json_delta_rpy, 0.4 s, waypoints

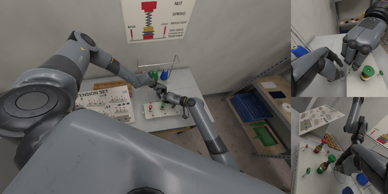R 451 9 89, 12 38 -92, 15 91 39, 0, tips 16 41 123, 24 50 124, 6 44 69, -13 41 61. L 487 41 76, -32 -26 -91, -81 57 12, 3, tips 17 -32 124, 25 -61 124, 6 -44 75, -13 -40 67. Base. Head 22 62. Camera 109 24 741, 44 17 -88, 37 -93 0

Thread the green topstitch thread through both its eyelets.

{"right": {"position": {"x": -3.8, "y": -18.7, "z": 28.1}, "rotation": {"roll": 2.4, "pitch": 16.8, "yaw": -4.5}, "thumb": {"thumb_x": 0.6, "thumb_y": 2.8, "thumb_z": -0.8}, "index": {"index_x": -0.8, "index_y": -2.9, "index_z": -1.2}, "middle": {"middle_x": 0.0, "middle_y": 0.0, "middle_z": -0.1}, "ring": {"ring_x": 0.1, "ring_y": 0.1, "ring_z": 0.0}}, "left": {"position": {"x": 0.8, "y": -3.5, "z": 47.1}, "rotation": {"roll": 0.2, "pitch": 5.0, "yaw": 13.5}, "grip": 0.08, "thumb": {"thumb_x": 0.0, "thumb_y": 3.0, "thumb_z": 0.0}, "index": {"index_x": 0.0, "index_y": -3.0, "index_z": 0.0}, "middle": {"middle_x": 0.0, "middle_y": 0.0, "middle_z": 0.3}, "ring": {"ring_x": -0.2, "ring_y": 0.0, "ring_z": -0.3}}}
